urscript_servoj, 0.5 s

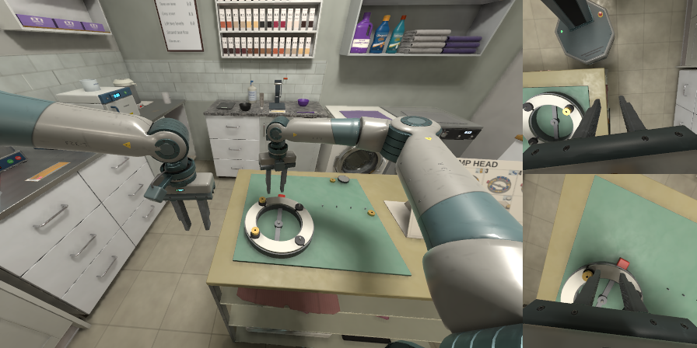R joints 97 38 -99 94 -85 85 62, 647 -216 937, 0 0 -100, -10 -99 0, 45. L joints 116 25 -109 119 -72 73 75, 485 72 1009, 0 1 -100, 22 98 0, 44. Torso joints 677. Base. Camera 141 -22 1417, 78 -21 -60, -26 -97 0
servoj([1.6854, 0.6560, -1.7301, 1.6427, -1.4873, 1.4759, 1.0775]) # right
rq_move(166) # right
servoj([2.0280, 0.4387, -1.9031, 2.0806, -1.2613, 1.2758, 1.3025]) # left
rq_move(168) # left
set_torso([0.677])
set_base([0.000, 0.000, 0.0000])

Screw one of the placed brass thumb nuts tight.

servoj([1.6629, 0.8176, -1.7118, 1.4984, -1.5074, 1.4960, 0.0593]) # right
rq_move(167) # right
servoj([2.0120, 0.0993, -2.0100, 1.8764, -1.2316, 1.0923, 2.4429]) # left
set_base([0.000, 0.000, 0.0001])
